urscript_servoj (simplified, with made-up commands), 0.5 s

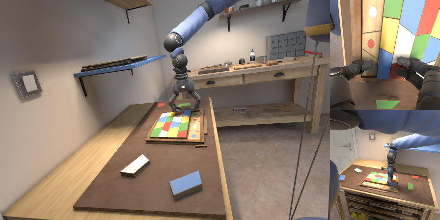R joints 69 69 -97 115 -68 -18 146, 553 -458 60, 0 0 -100, 97 -24 0, 52, tips 0 -37 160, 15 38 162, -15 37 162. Torso joints 904. Base. Camera 719 419 388, -6 -94 -32, -98 11 -16
servoj([1.1988, 1.2114, -1.6926, 2.0003, -1.1853, -0.3164, 2.5499])
rq_move(168)
set_thumb([0.000, -0.037, 0.160])
set_index([0.015, 0.038, 0.162])
set_middle([-0.015, 0.037, 0.162])
set_torso([0.904])
set_base([0.000, 0.000, 0.0000])

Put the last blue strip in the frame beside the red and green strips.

servoj([1.2540, 0.9892, -1.7394, 2.0093, -1.2469, -0.3441, 2.2665])
rq_move(171)
set_thumb([0.000, -0.037, 0.159])
set_index([0.015, 0.036, 0.161])
set_middle([-0.015, 0.036, 0.162])
